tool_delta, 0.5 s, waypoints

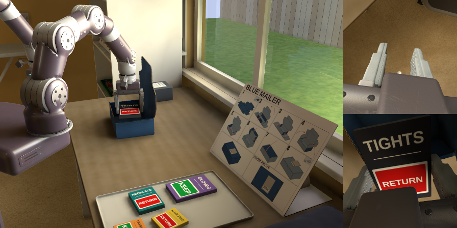R -179 548 1332, 0 100 -2, 99 0 13, 89. L -546 496 1370, 0 100 1, -45 1 -89, 39. Base. Camera 667, 0 39 92, 100 1 0

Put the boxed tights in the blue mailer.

R594485502500501481497 L500500500500500500500 B500500500
